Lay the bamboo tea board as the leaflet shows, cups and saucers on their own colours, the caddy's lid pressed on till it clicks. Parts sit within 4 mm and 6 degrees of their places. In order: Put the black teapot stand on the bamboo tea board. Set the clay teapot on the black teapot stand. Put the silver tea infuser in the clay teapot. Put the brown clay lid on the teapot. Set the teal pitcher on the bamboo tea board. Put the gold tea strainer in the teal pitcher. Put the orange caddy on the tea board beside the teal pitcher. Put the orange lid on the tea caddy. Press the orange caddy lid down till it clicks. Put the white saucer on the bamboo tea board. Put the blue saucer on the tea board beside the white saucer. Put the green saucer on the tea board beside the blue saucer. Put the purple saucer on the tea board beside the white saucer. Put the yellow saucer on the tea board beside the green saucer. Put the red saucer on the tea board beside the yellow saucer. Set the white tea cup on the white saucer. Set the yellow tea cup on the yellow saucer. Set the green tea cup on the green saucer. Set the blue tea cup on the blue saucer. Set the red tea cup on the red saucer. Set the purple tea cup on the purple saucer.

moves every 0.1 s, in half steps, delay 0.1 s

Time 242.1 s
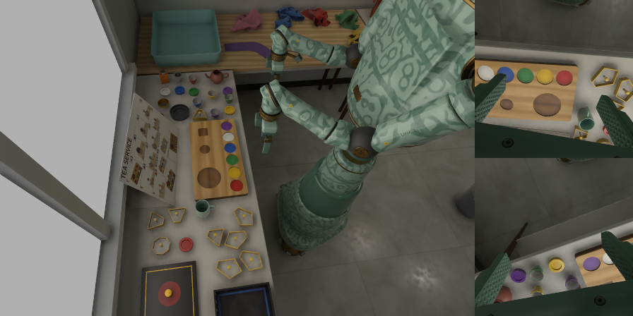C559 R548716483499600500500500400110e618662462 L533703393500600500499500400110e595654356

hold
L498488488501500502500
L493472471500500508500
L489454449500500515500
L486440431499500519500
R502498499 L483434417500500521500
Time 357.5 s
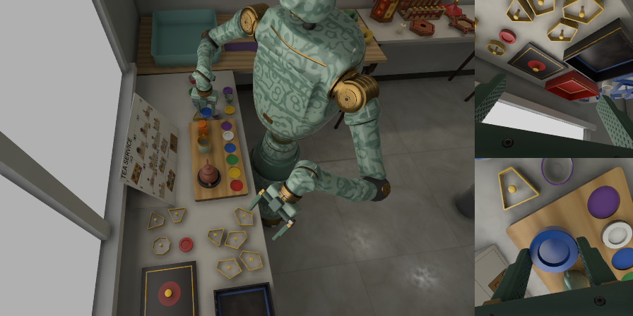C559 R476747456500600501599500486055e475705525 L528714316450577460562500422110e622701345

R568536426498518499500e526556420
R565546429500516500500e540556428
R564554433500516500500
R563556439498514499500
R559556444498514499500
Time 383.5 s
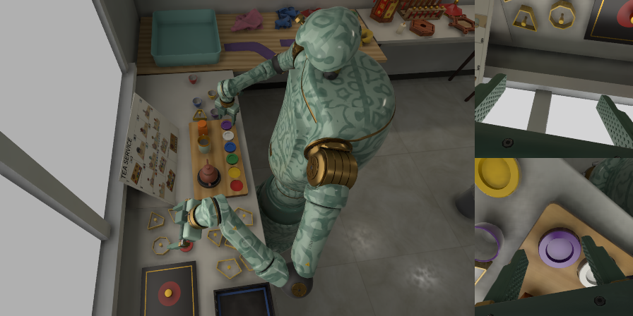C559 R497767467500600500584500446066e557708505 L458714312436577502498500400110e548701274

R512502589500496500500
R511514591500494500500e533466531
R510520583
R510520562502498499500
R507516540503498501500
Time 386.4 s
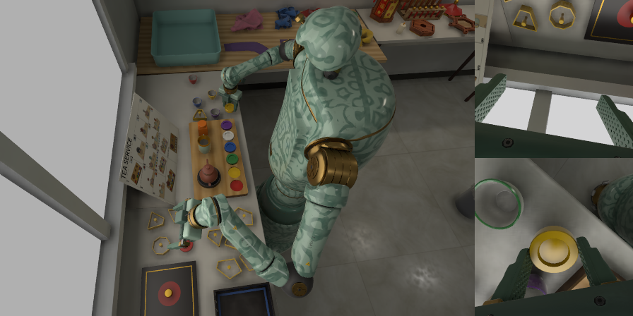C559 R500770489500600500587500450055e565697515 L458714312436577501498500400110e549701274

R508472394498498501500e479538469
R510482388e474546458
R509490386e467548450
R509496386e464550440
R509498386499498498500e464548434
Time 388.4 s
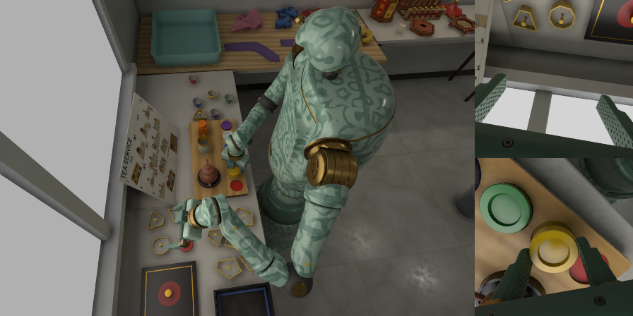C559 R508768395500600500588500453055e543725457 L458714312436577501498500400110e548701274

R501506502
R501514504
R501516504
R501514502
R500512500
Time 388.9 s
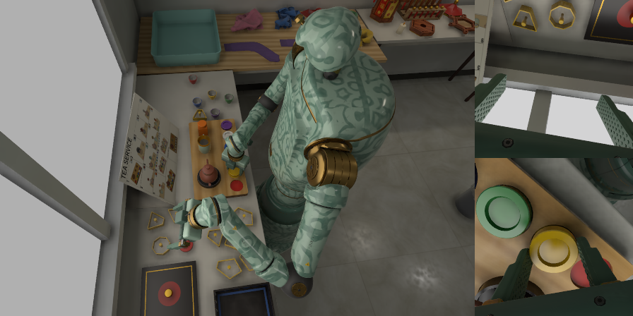C559 R508772395500600500588500453055e543725458 L458714312436577501498500400110e548701274

R500508500
hold
R500500500
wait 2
R502500499500500500511 L501526502499500492460
R500496500 L503556501500500481500
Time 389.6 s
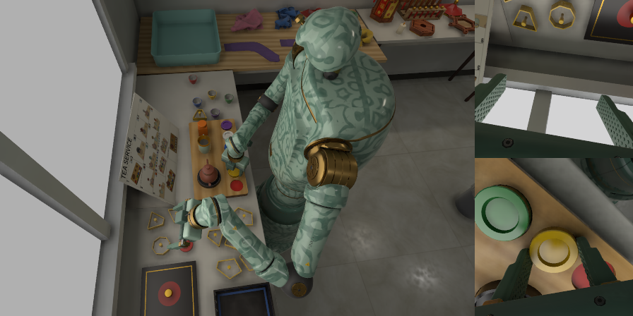C559 R508773395500600500588500453055e543725458 L458715312436577501498500400107e548701274

R499476503 L503584501499498471500
R496452508498504501500 L505600503499498465500
R485438530493514504500 L505606503498500463500
R471434553488522508500 L506608504500500462500e472524538
R460436570486528509500 L506608504500498462500
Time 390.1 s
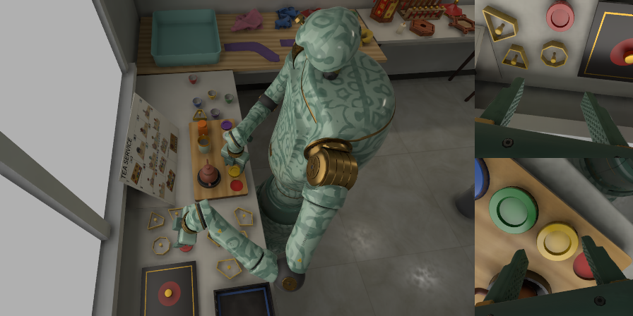C559 R506764398498600498586500450066e543725460 L458736312458591501499500400070e544704279

R456440577485530511500e510490562 L506608504498498463500
R454444580485532513500 L505604503498498463500
R454444580485532513500 L507598502499500465500
R453444582486532515500 L507578502500500473500
R453446582488532514500e514482556 L505556503500498481500
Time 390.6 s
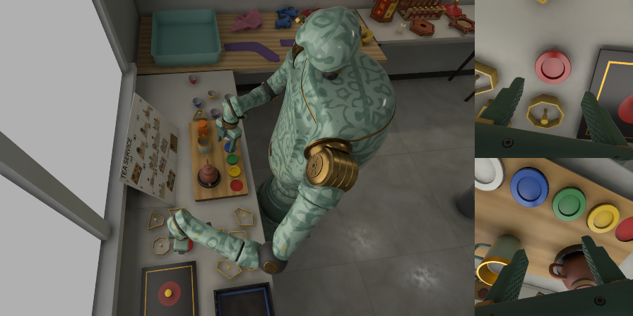C559 R495748417486598486570500428066e545722477 L460765313491600500499500400070e534709291

R455446582488534516500e516482549 L503528501499498490500
R454446580491532518500e515482546
R453448582491532518500e516480543
R453450582491532518500e517482539
R453450582494532519500e515484533
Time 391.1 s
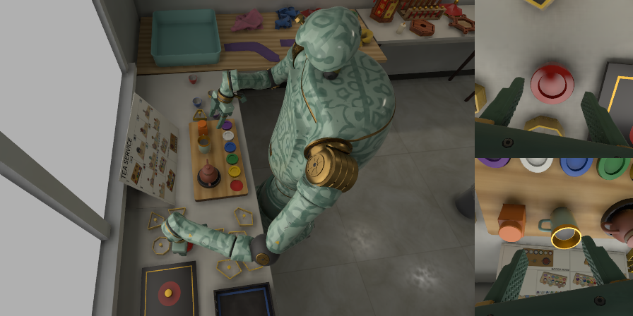C559 R481733441465592483543499410066e550716493 L460772314500600500500500400070e530710295

R453452582494532521500
R454452584496532520500
R454452586496532520500
R456454584498532520500e506492513
R459458581500530519500e502498506
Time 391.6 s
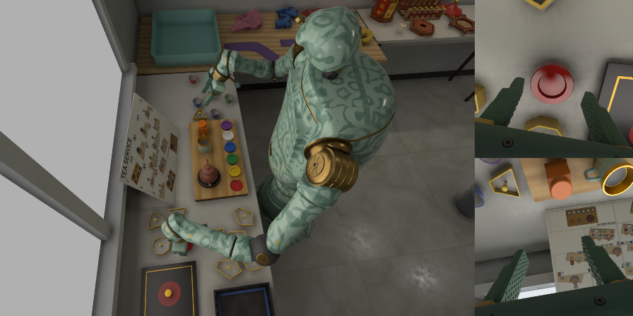C559 R469720463445583491515500401066e553712499 L460772314500600500500500400070e530710295

R465468566499526517500e501500502
R474478550500520513500e501500502
R488488527e502500499
hold
R500500500
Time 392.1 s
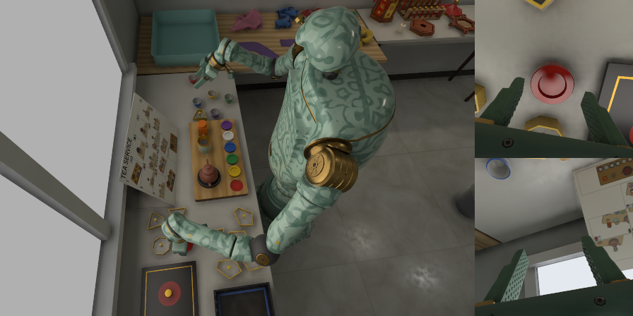C559 R462714476436577501498500400066e553711500 L460772314500600500500500400070e530710295

hold
L500502500
L501508502
L503514503
L503518503
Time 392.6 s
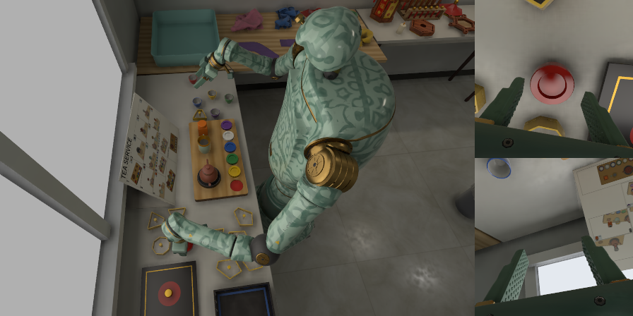C559 R462714476436577501498500400066e553711500 L460773314500600500500500400070e530710295

L501520502
L500514500
L500508500
hold
hold
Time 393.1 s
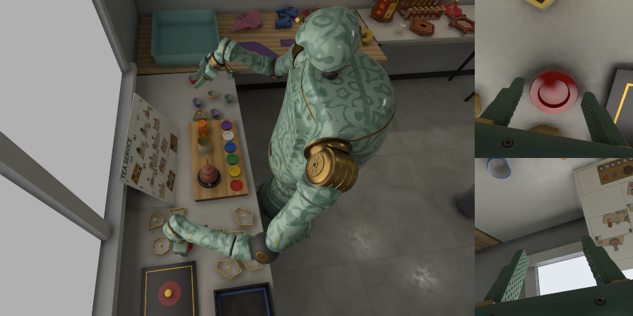C559 R462714476436577501498500400066e553711500 L460777314500600500500500400070e530711297

hold
L502498499500500500476
hold
hold
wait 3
L500474500
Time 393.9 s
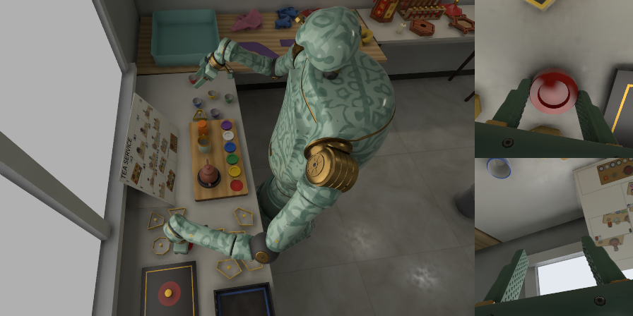C559 R462714476436577501498500400066e553711500 L460777314500600500500500400055e530711297

L500448500
L507430508502504499500
L518426522502510499500
L535436543500520500500
L551452568500528500500
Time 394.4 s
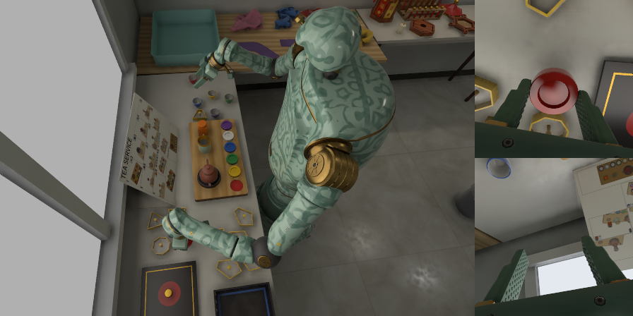C559 R462714476436577501498500400066e553711500 L462764316500600500497500400055e531709293

L562464581499534498500
L566468586501536497500
L566470586501536497500e506510511
L566472586501536497500
L566480588501536497500
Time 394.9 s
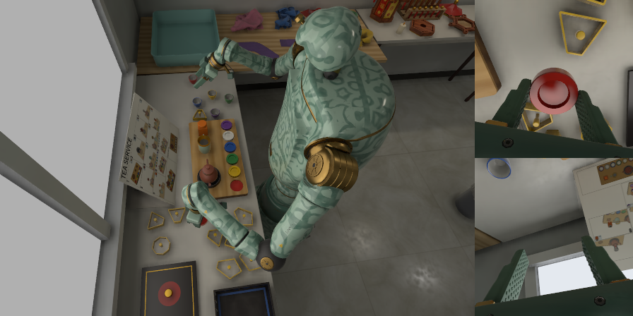C559 R462714476436577501498500400066e553711500 L479753338499600500465500406055e534711293

L569492589500538500500
L568504587500538500500e500524538
L568512587501536497500e507530546
L562530583501534497500
L559546578500532500500
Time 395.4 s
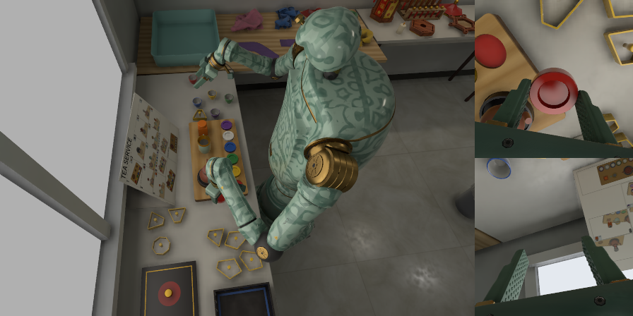C559 R462714476436577501498500400066e553712500 L495753358500600500439500421055e534715300

L557556572500530500500
L553554567502528499500
L542546552502522499500
L528532535503516501500
L514516517
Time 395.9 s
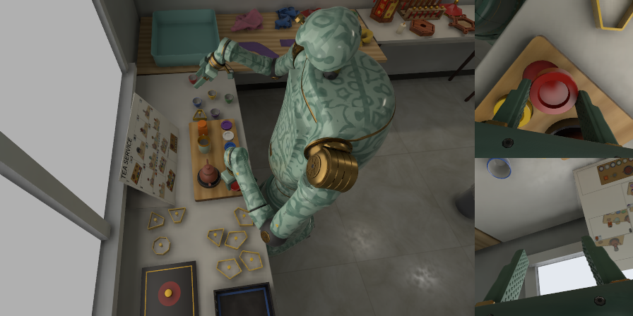C559 R462714476436577501498500400066e553712500 L509767377500600500419500441055e541723313

L506506504500502500500
hold
L500498500
hold
L499506498
L499514498
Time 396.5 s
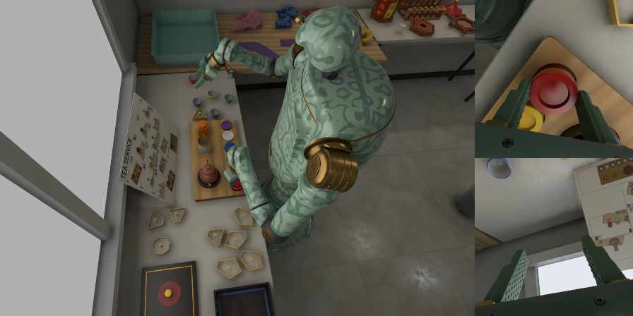C559 R462714476436577501498500400066e553712500 L510768379500600500418500442055e541723314

L499518498
L500516500
L500512500
L502508499
hold
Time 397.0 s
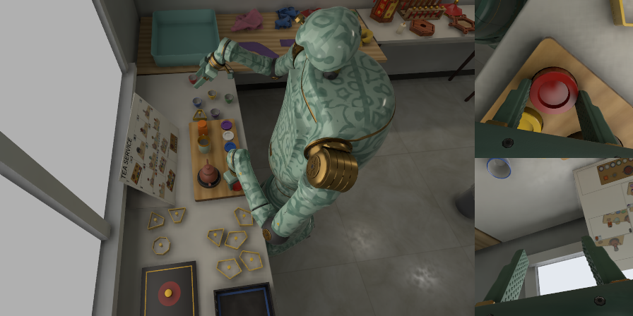C559 R462714476436577501498500400066e553712500 L510772379500600500418500442055e542723314

hold
L502502499500500500511
hold
hold
hold
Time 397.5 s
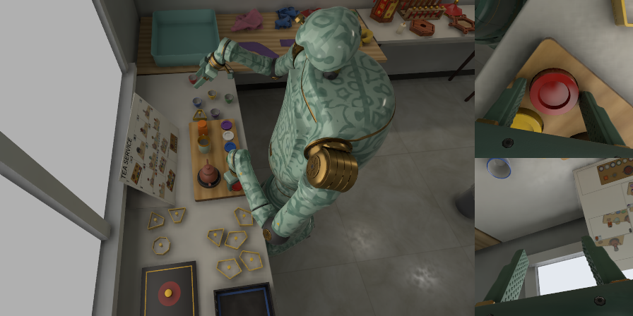C559 R462714476436577501498500400066e553712500 L510773379500600500418500443066e542723314

L499496498
L499474496
L496450489500496500500
L492436463503488501500
L487434433503480503500
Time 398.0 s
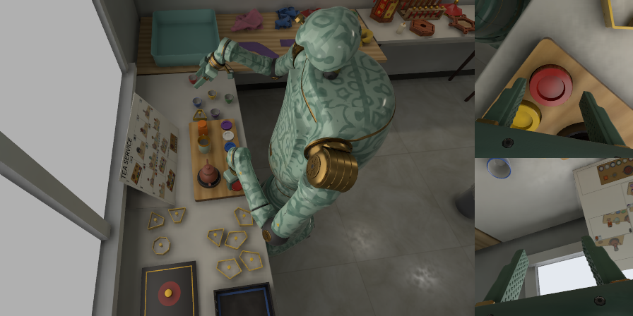C559 R462714476436577501498500400066e553712500 L509764375499600501420500439066e541722310

L484440411505474503500e511476425
L483452401506470504500e521470415
L483470394504468505500e534464411
L483486390504466505500e547460411
L484494385504466505500e555454415
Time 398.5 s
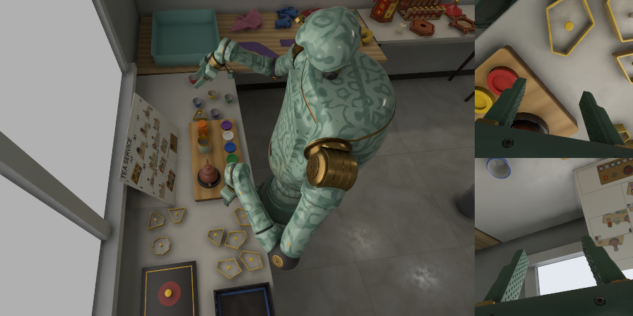C559 R462714476436577501498500400066e553711500 L505753349494600505440500420066e549714288

L484496385502466508500
L485494387502466508500
L487494389502466508500
L488496386502466508500e554432439
L488496386501466508500e553432449
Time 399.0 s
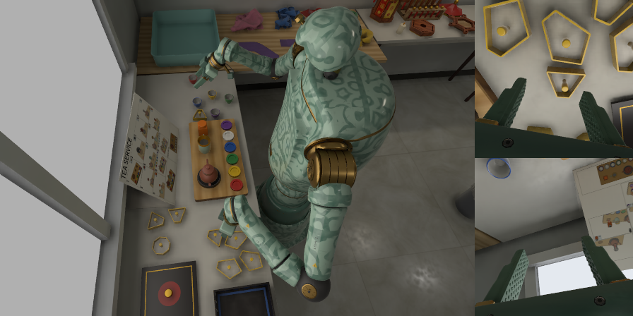C559 R462714476436577501498500400066e553712500 L501752322487599505464500407066e560701272

L490496385501466508500e549430457
L492496385501466508500e545434464
L494498384500466506500e544446473
L493498387500466506500e546466487
L494498384499466509500
